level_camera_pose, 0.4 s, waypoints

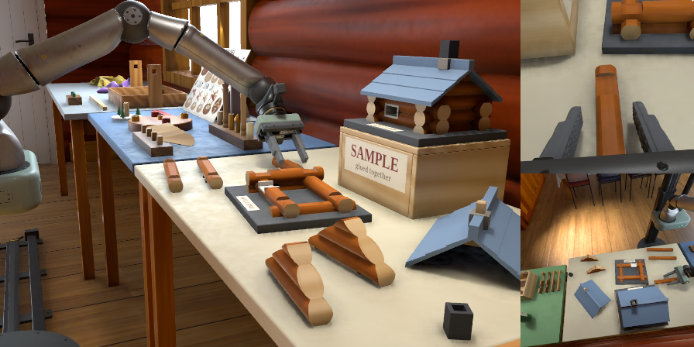R 77 280 1226, 31 63 -71, -92 0 -40, 52. Base. Camera 317, 0 25 97, 100 -1 0
R519570556531563429408500460052 B500500500

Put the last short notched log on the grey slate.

R519575557532563429409500459052 B500499500
